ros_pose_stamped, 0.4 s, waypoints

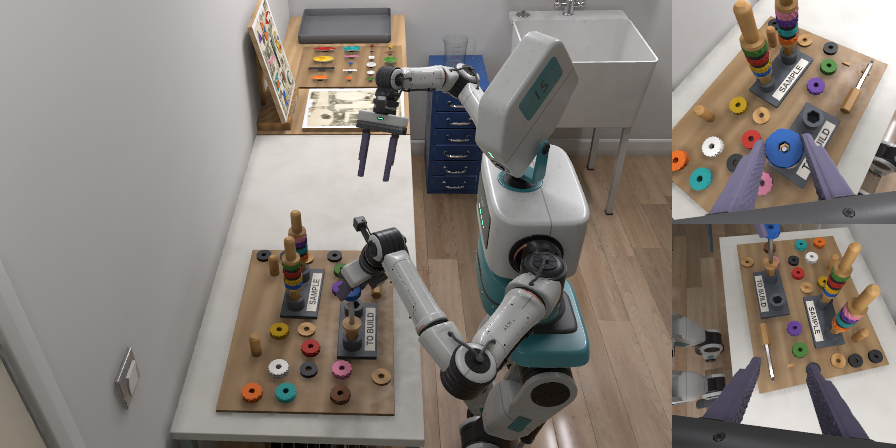R 411 -214 290, 16 47 -87, 94 -33 0, 61. L 459 154 214, 32 -39 -87, -77 -64 1, 48. Base. Camera 386 1319 1335, 7 -78 -62, -100 -6 -4
right_pose: {position: {x: 0.4107, y: -0.2142, z: 0.2903}, orientation: {x: -0.788, y: -0.558, z: -0.211, w: 0.151}}
right_gripper: {position: 0.0606}
left_pose: {position: {x: 0.4592, y: 0.1539, z: 0.2136}, orientation: {x: 0.876, y: -0.407, z: 0.233, w: 0.113}}
left_gripper: {position: 0.0481}
base: {forward: 0.0000, left: 0.0000, turn_left: 0.000}

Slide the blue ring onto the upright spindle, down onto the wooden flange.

right_pose: {position: {x: 0.4108, y: -0.2142, z: 0.2902}, orientation: {x: -0.788, y: -0.558, z: -0.211, w: 0.151}}
left_pose: {position: {x: 0.4589, y: 0.1539, z: 0.1629}, orientation: {x: 0.876, y: -0.407, z: 0.233, w: 0.113}}
left_gripper: {position: 0.0382}
